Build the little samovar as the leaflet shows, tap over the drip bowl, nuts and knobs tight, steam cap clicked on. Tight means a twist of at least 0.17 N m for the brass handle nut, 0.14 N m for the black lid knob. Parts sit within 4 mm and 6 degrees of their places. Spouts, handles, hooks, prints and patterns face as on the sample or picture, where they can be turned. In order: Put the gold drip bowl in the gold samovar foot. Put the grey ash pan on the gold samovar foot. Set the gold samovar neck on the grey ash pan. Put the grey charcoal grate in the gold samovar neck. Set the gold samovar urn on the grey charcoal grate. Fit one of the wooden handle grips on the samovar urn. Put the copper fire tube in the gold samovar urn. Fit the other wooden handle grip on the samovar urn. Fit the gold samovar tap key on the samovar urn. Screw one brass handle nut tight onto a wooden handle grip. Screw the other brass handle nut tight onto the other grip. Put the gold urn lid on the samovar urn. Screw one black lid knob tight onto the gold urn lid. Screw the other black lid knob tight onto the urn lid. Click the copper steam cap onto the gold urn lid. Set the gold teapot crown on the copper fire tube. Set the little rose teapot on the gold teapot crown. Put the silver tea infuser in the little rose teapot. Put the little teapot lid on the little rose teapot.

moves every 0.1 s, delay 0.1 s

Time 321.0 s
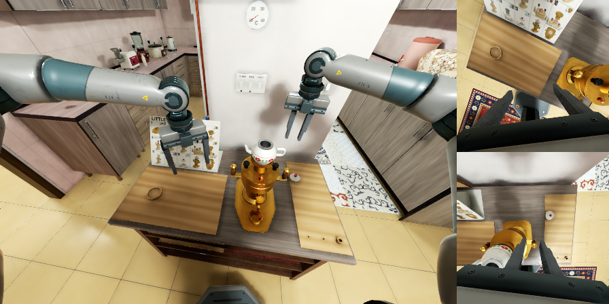C543 R567600375499600500595501469036e627542318 L466609345500600500591500542108e386524319

R549558519500502499500
R544562517
R540566515501502499500
R534570513
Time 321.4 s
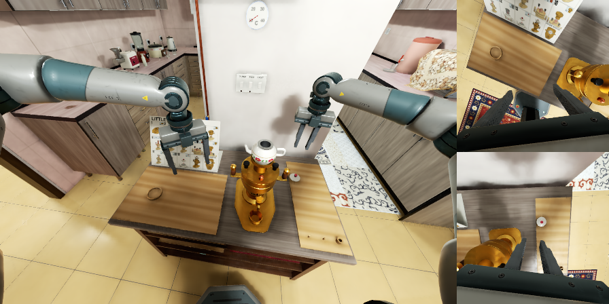C543 R582619382499600499595501467036e633551314 L466609345500600500591500542108e386524319

R528572510501502500500
R522574508e497531501
R516573505
R510568503501501499500
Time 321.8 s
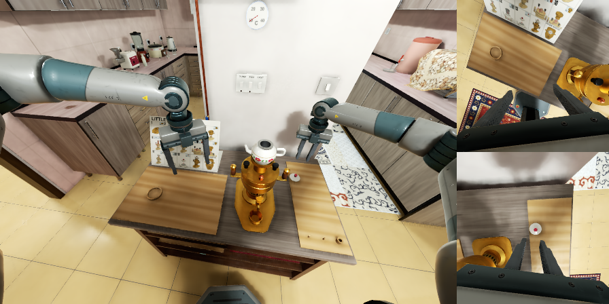C543 R592642386499600499594501466036e634562312 L466609345500600500591500542108e386524319

R506559501501502499500
R502547500
R500534499
R500520499
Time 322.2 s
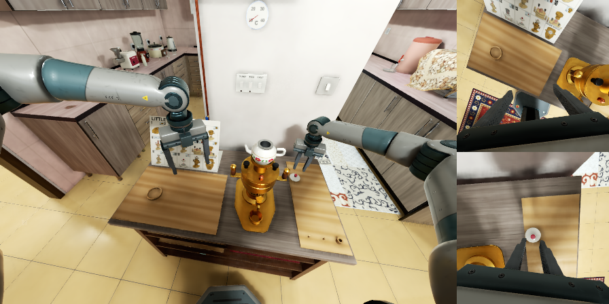C543 R594661386500600499593500464036e632571313 L466609345500600500591500542108e386524319

hold
hold
R499500499
hold
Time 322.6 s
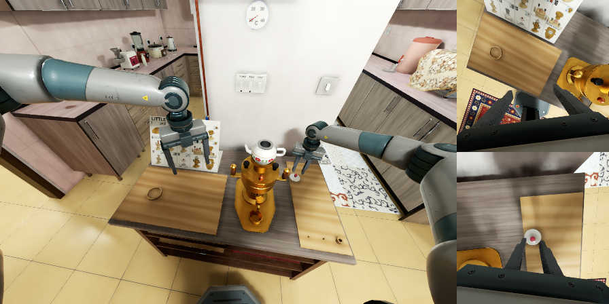C543 R594665386500600500593500464036e631573313 L466609345500600500591500542108e386524319

hold
hold
hold
R498498499
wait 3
R499507499
R499515500
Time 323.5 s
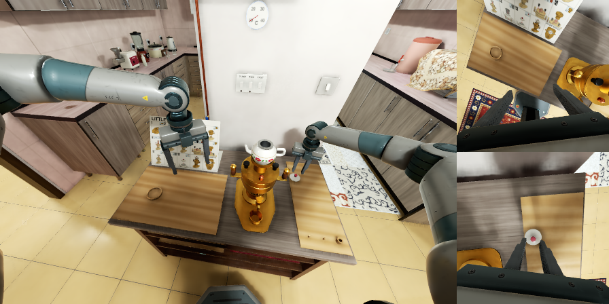C543 R594665387500600500593500464036e631573313 L466609345500600500591500542108e386524319

R500522500
R500523500
R499520499
R500515499
